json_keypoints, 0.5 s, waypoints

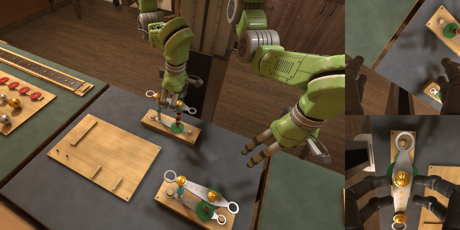R 337 54 1032, 0 0 -100, 100 6 0, 32, tips 19 -24 131, 18 24 130, -18 24 130, -18 -24 130. L 421 395 1081, 0 0 -100, 59 -81 0, 126, tips 18 74 147, 18 -74 147, -18 -74 147, -18 74 147. Base. Camera 768 258 1540, -57 -28 -77, -45 89 1
{"right": {"points": [336.4, 54.3, 1151.6, 310.4, 52.4, 1031.6, 362.7, 55.8, 1031.7], "thumb": [18.8, -23.9, 130.7], "index": [18.4, 24.4, 130.5], "middle": [-18.4, 23.9, 130.4], "ring": [-18.4, -23.6, 130.4]}, "left": {"points": [421.6, 395.1, 1200.9, 464.6, 335.9, 1081.0, 378.3, 453.8, 1080.9], "thumb": [18.4, 74.0, 146.6], "index": [18.4, -74.1, 146.5], "middle": [-18.4, -74.1, 146.5], "ring": [-18.4, 74.1, 146.5]}, "base": [0.0, 0.0, 0.000]}

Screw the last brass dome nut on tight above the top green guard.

{"right": {"points": [352.1, 65.3, 1152.9, 342.4, 40.5, 1033.0, 361.9, 89.2, 1032.8], "thumb": [18.8, -24.0, 129.9], "index": [18.4, 25.0, 130.8], "middle": [-18.4, 23.5, 130.2], "ring": [-18.4, -23.7, 130.3]}, "left": {"points": [421.6, 394.4, 1201.0, 464.2, 334.9, 1081.1, 379.0, 453.6, 1081.0]}, "base": [-0.4, 0.0, 0.000]}
